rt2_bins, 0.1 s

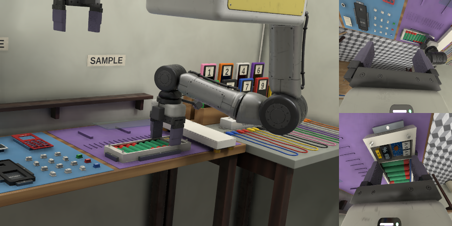R 315 -196 36, 0 0 -100, -100 8 0, 71. L 420 51 333, 0 0 -100, 0 -100 0, 94. Base. Camera -563 778 405, 65 -73 -22, -73 -68 9

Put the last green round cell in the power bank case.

0 128 128 131 128 128 128 63 128 128 128 128 128 128 0 128 128 128
